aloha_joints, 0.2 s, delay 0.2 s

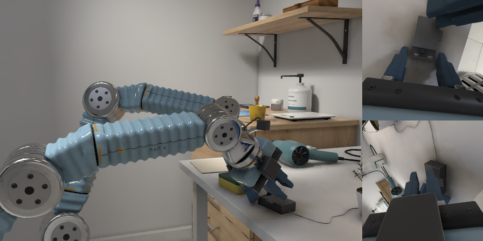R joints -52 57 -10 42 9 48 70, 567 334 53, 39 66 -64, -32 -56 -76, 17. L joints 52 0 29 94 18 57 113, 516 380 20, 56 -34 -76, -53 -85 0, 52. Torso joints 214. Camera 730 -401 290, -48 87 -13, 88 48 -1
[0.901, 0.007, 0.510, 1.636, 0.322, 0.988, 1.978, 0.56, -0.900, 0.999, -0.175, 0.727, 0.162, 0.832, 1.223, 0.18, 0.214]

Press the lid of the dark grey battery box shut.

[0.897, 0.004, 0.512, 1.632, 0.305, 0.991, 1.987, 0.63, -0.887, 0.759, -0.168, 0.989, 0.161, 0.812, 1.171, 0.46, 0.214]
